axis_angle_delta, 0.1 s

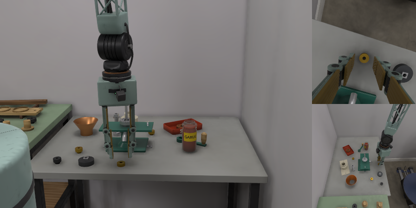R 331 -570 56, 0 0 -100, 58 81 0, 48. Base. Camera -550 45 512, 72 -64 -27, -66 -75 -1

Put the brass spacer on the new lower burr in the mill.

position: 0.0 0.0 -1.4; rotation: 0.00 0.00 -1.00 1.5
base: 0.0 0.0 0.0
